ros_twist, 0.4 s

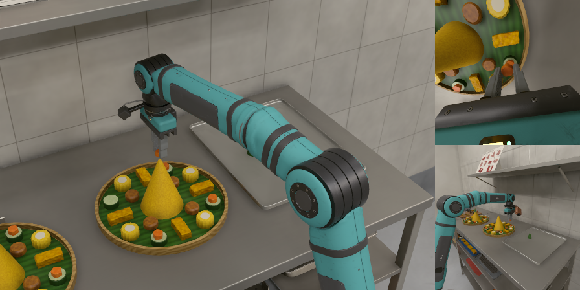R 802 225 93, 0 -1 -100, 98 18 0, 23. Base. Camera -423 566 1023, 75 -31 -58, -37 -93 2

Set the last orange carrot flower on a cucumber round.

twist: {linear: {x: -0.096, y: 0.219, z: -0.004}, angular: {x: 0.02, y: 0.00, z: 0.59}}
gripper: {position: 0.021}
cmd_vel: {linear: {x: 0.000, y: 0.000}, angular: {z: 0.000}}
